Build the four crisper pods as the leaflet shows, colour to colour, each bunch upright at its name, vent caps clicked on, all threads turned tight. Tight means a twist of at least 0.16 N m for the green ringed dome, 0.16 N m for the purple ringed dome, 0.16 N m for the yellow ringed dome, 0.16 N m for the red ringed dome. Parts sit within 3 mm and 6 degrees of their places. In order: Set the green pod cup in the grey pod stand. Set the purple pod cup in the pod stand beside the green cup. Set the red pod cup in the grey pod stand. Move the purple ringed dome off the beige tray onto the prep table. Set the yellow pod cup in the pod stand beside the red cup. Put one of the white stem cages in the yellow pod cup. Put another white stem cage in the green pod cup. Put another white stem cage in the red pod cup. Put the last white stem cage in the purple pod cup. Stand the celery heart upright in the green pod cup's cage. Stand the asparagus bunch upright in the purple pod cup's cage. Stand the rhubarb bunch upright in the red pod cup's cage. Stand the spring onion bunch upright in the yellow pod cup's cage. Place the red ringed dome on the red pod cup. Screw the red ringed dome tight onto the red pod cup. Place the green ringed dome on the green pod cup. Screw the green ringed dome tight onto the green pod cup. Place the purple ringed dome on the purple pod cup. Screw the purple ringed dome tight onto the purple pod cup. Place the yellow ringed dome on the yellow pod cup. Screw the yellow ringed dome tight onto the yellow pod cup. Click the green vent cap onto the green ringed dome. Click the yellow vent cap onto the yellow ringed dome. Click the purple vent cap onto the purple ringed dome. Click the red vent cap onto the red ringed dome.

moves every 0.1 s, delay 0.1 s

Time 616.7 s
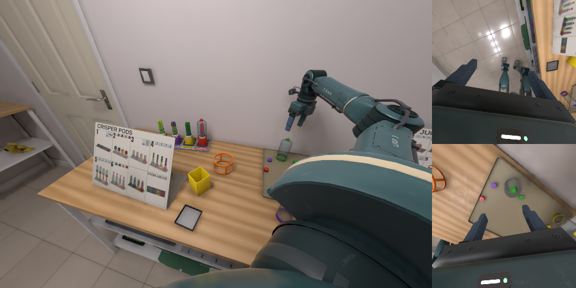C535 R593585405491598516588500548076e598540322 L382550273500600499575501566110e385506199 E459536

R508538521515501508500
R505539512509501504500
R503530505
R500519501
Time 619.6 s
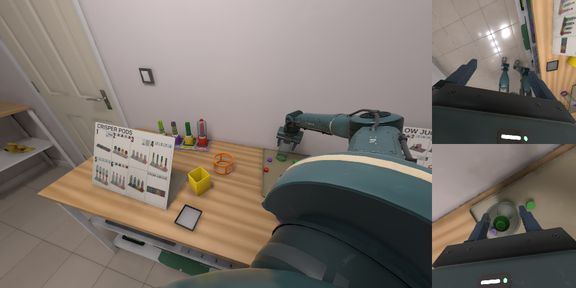C535 R597621412518594530585500447059e594545325 L382550273500600499575501566110e385506199 E459536

hold
hold
R500500500500499500495
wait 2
R500498500
R500496500
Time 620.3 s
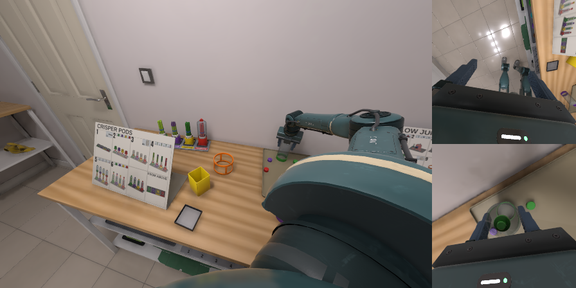C535 R597621412518594530586500448059e595545325 L382550273500600499575501566110e385506199 E459536

R500488499
R500478498
R498462495
R496448491
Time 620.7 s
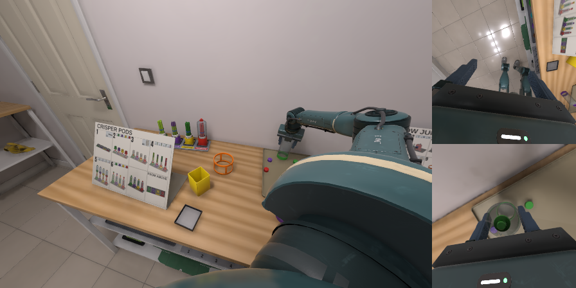C535 R597614411518594530586500448059e597541322 L382550273500600499575501566110e385506199 E459536

R494442486e515486483
R493442482e514489481
R492443479e512489483
R491445476499501500500e510487483
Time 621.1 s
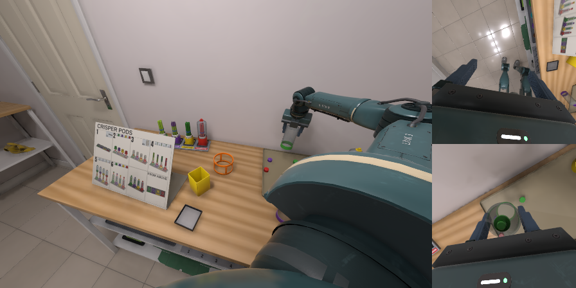C535 R594586403518594530586500448059e603535314 L382550273500600499575501566110e385506199 E459536

R490450476e508490486
R491460478
R493478485
R496495491
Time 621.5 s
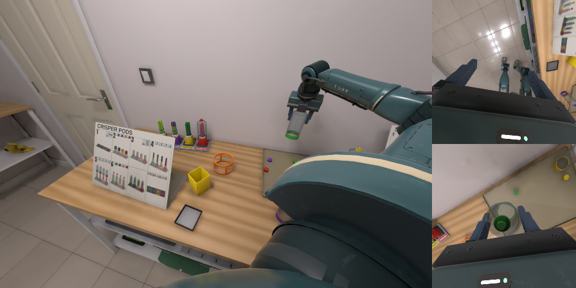C535 R590569394518594529585500447059e606531309 L382550273500600499575501566110e385506199 E459536

R498502496
hold
hold
hold
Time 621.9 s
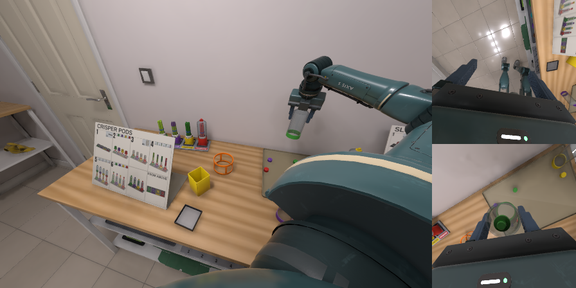C535 R590570393518594529585500448059e606531308 L382550273500600499575501566110e385506199 E459536

R499500500
B501500500
B504502500
B508506500
B515510500
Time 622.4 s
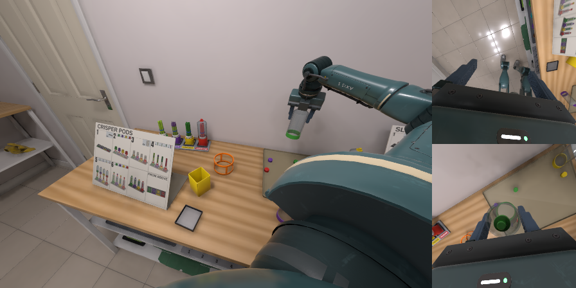C535 R589570393518594529585500448059e606531308 L382550273500600499575501566110e384506199 E459536

B521513500
B527517500
B533520500
B538524500
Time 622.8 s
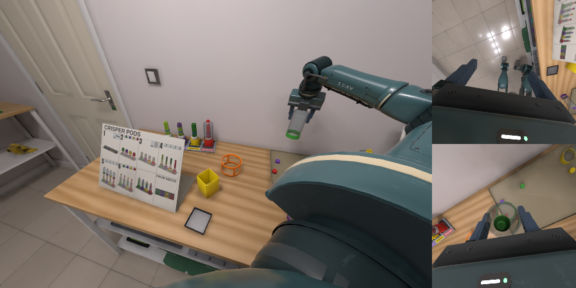C535 R589570393518594529585500448059e606531308 L382550273500600499575501566110e384506199 E459536

B542527500
B547529499
B551531499
B554534500
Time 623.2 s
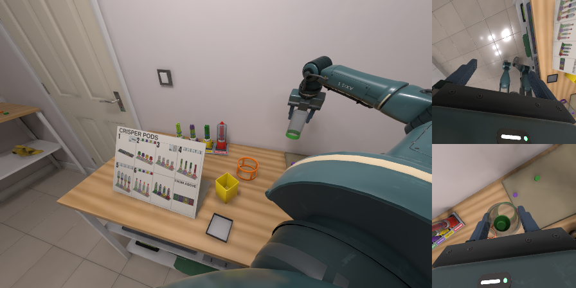C535 R589570393518594529585500448059e606531308 L382550273500600499575501566110e384506199 E459536

B556536500
B559537500
B560537500
B561538500
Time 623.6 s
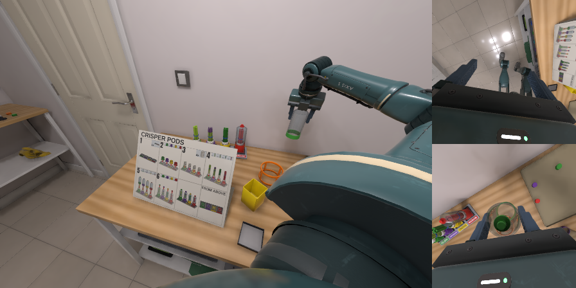C535 R589570393518594529585500448059e610531307 L382550273500600499575501566110e388506198 E459536

B561538499
B561538499
B560537500
B558537500
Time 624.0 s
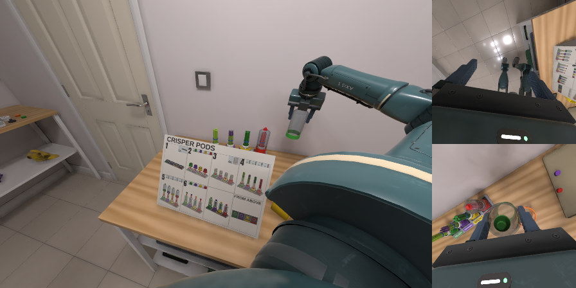C535 R589570393518594529585500448059e606531308 L382550273500600499575501566110e385506199 E459536

B556535500
B553533499
B549531500
B545529500
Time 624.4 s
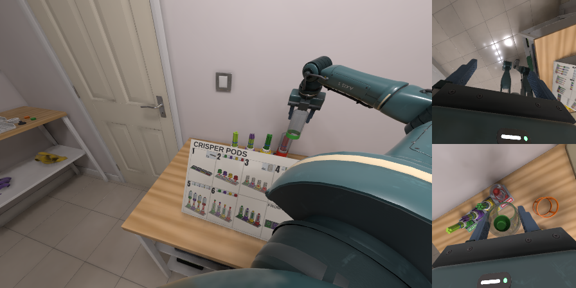C535 R590570393518594529585500448059e607531308 L382550273500600499575501566110e385506199 E459536

B541525500
B536522499
B531519500
B525516500
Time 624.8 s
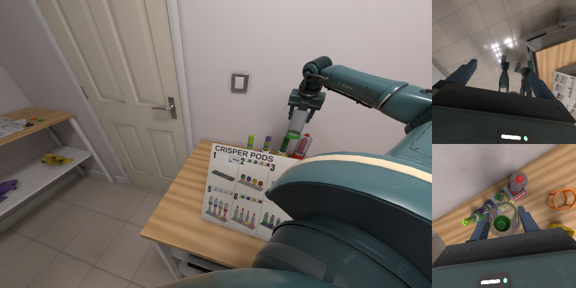C535 R590570393518594529585500448059e608531307 L382550273500600499575501566110e386506199 E459536

B519512500
B513508500
B507504500
hold
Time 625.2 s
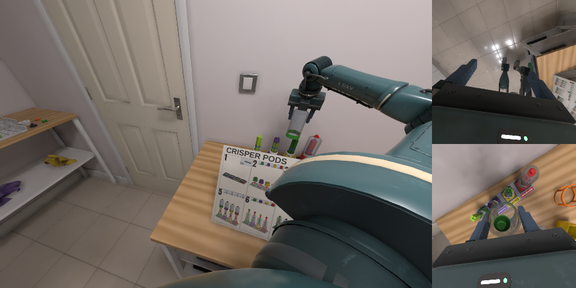C535 R590570393518594529585500448059e607531308 L382550273500600499575501566110e385506199 E459536

hold
hold
hold
hold
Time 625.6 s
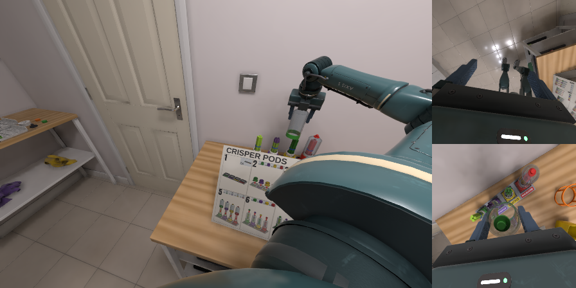C535 R589570393518594529585500448059e606531308 L382550273500600499575501566110e385506199 E459536

R498491501500499500500
R495483503500496500500
R482480511500487500500
R468482519500477500500
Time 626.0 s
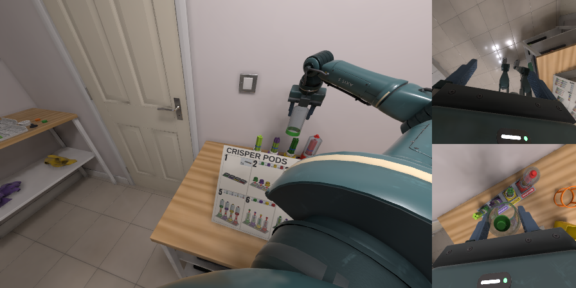C535 R586564395515594531590500455059e605532311 L382550273500600499575501566110e385506199 E459536

R458493524500470500500
R453505526500466500500
R452517527500466500500
R456525524500468500500
